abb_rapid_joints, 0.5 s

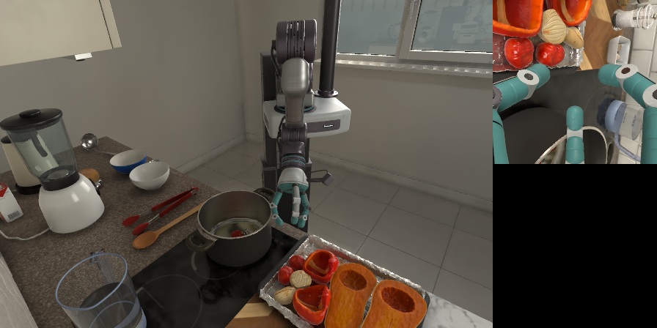R joints 13 57 136 -65 48, 474 -98 144, 76 -18 -62, 23 -82 52, 43, tips 0 -29 123, 24 14 123, -24 14 123. Torso joints 843. Camera 973 -212 591, -87 3 -49, 7 100 -7
MoveAbsJ [13.4,57.2,135.9,-64.6,48.1], vmax, fine, tool0;
g_MoveTo 43.0;
Set_thumb [0.0,-29.0,122.9];
Set_index [24.1,13.9,122.9];
Set_middle [-24.0,13.9,123.0];
Set_torso [842.9];

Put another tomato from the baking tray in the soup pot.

MoveAbsJ [11.1,71.7,141.9,-88.5,44.4], vmax, fine, tool0;
g_MoveTo 51.4;
Set_thumb [0.0,-32.0,122.6];
Set_index [28.2,15.9,122.8];
Set_middle [-27.8,16.3,123.0];
